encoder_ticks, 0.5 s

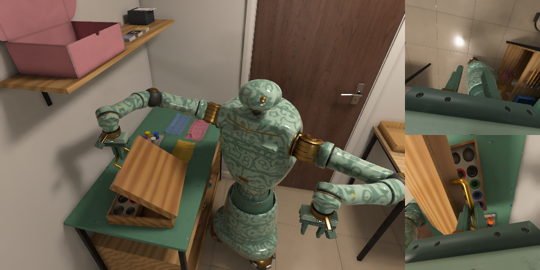R joints 134 53 -112 72 -118 124 -59, 561 -420 1059, -1 -2 -100, 54 -84 1, 10. L joints 120 91 -98 136 138 -120 108, 344 369 948, 0 0 -100, 37 -93 0, 41. Torso joints 235. Base. Camera 944 355 1750, -63 -50 -60, -61 79 -2
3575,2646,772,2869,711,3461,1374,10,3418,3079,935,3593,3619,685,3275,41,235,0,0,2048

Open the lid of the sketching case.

3643,2637,778,2947,714,3535,1417,0,3418,3080,935,3592,3618,686,3274,41,235,0,0,2048
